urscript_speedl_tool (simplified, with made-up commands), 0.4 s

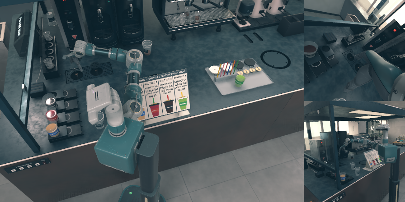R -499 1084 1215, -1 100 -1, -67 0 75, 96, tips 15 -12 123, 24 104 125, 7 107 125, -10 40 66, -22 39 60. Base. Camera 1438, 0 77 64, 100 0 0

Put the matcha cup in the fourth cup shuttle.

speedl(in_tool([0.000, 0.000, 0.000, 0.00, 0.00, 0.00]), a=5)
rq_move(0)
set_thumb([0.000, 0.000, 0.000])
set_index([0.000, 0.000, 0.000])
set_middle([0.000, 0.000, 0.000])
set_ring([0.000, 0.000, 0.000])
set_little([0.000, 0.000, 0.000])
set_base([-0.224, -0.142, -0.270])
